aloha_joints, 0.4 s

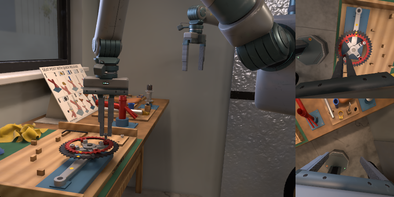R joints 111 32 -91 113 -69 93 -99, 510 -113 1087, 0 0 -100, 0 -100 0, 128. L joints -26 139 -17 124 117 -30 159, 420 490 912, 0 1 -100, 68 73 0, 11. Torso joints 669. Camera -173 958 1158, 66 -73 -18, -73 -68 4
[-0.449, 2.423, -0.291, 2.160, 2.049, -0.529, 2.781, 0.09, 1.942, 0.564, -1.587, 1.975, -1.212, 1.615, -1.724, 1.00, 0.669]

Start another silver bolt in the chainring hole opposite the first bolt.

[-0.462, 2.429, -0.297, 2.166, 2.032, -0.502, 2.798, 0.00, 1.942, 0.564, -1.587, 1.975, -1.212, 1.615, -1.724, 1.00, 0.669]
